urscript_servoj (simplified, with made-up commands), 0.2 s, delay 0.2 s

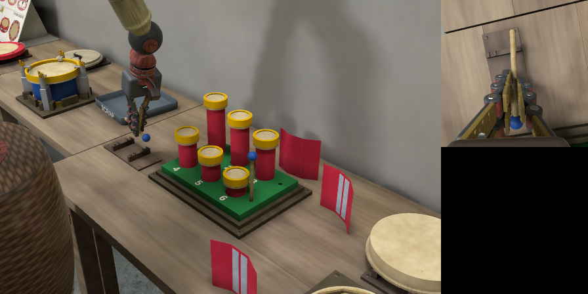R joints -23 17 58 77 36 29 -98, 499 283 92, -5 28 -96, 100 -1 -6, 7. Torso joints 407. Base. Camera 12 -890 732, 47 73 -50, 83 -55 -2
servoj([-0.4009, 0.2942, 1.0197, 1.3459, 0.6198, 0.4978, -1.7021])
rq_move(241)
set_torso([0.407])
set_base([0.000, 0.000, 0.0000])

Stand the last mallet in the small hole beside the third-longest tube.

servoj([-0.2949, 0.2492, 0.9665, 1.4209, 0.6527, 0.6162, -1.5032])
rq_move(254)
